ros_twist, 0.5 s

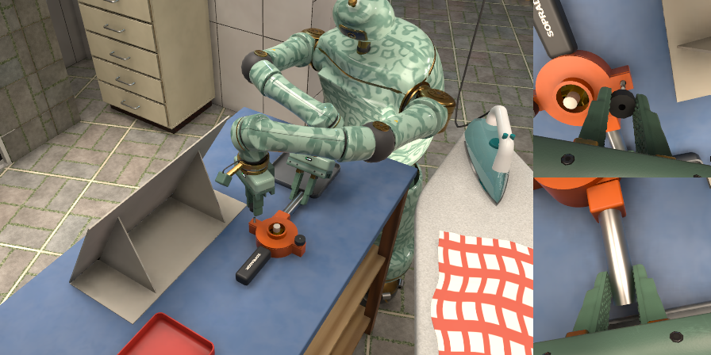R 564 176 840, 53 19 -83, 33 -94 0, 24. L 714 188 908, 0 1 -100, -15 -99 -1, 23. Base. Camera 1200 868 1722, -46 -60 -66, -79 61 0

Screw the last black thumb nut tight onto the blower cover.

right_twist: {linear: {x: 0.000, y: 0.000, z: 0.000}, angular: {x: 0.00, y: 0.00, z: 0.00}}
right_gripper: {position: 0.000}
left_twist: {linear: {x: 0.000, y: -0.003, z: -0.043}, angular: {x: 0.00, y: 0.00, z: 0.00}}
left_gripper: {position: 0.000}
cmd_vel: {linear: {x: 0.000, y: 0.000}, angular: {z: 0.000}}
